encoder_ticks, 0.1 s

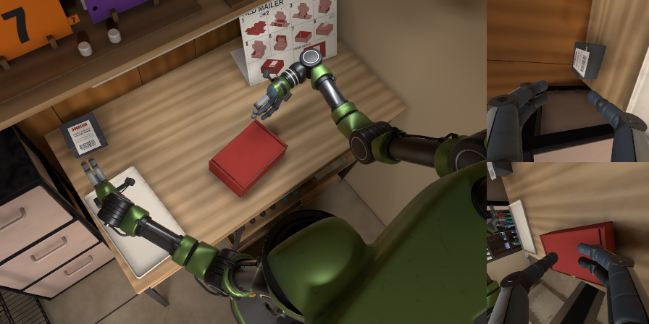R joints 4 29 59 77 -101 85, 606 -66 992, -8 61 -79, 11 -78 -61, 29, tips 0 -24 146, 12 23 147, -12 23 147. L joints 33 11 82 17 -61 -29, 658 492 981, 96 12 -25, -24 -3 -97, 59, tips 0 39 146, 12 -38 146, -12 -38 147. Torso joints 745. Base. Camera 65 389 2094, 33 -26 -90, -48 -87 8
2095,2372,2723,2927,894,3015,29,0,-24,146,12,23,147,-12,23,147,2420,2168,2986,2237,1354,1715,59,0,39,146,12,-38,146,-12,-38,147,745,0,0,2048

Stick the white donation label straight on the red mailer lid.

2097,2372,2723,2928,892,3013,30,0,-24,145,12,23,147,-12,23,147,2418,2166,2991,2235,1353,1718,59,0,39,146,12,-37,147,-12,-38,147,745,5,39,2000
